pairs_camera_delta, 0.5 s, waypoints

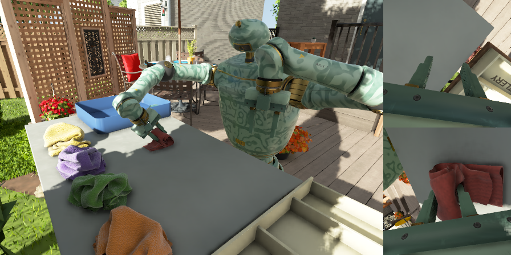R -129 34 920, 48 54 69, -58 79 -21, 34. L 206 10 646, -1 92 40, 86 21 -47, 50. Base. Camera 1232, 1 -92 -39

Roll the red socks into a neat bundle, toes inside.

R: position x=-12 y=-22 z=-22 rotation rx=-7.1 ry=-3.2 rz=+7.2 grip=+8 | L: position x=+0 y=+0 z=+0 | base forward=+0 left=+0 turn_left=+0.0
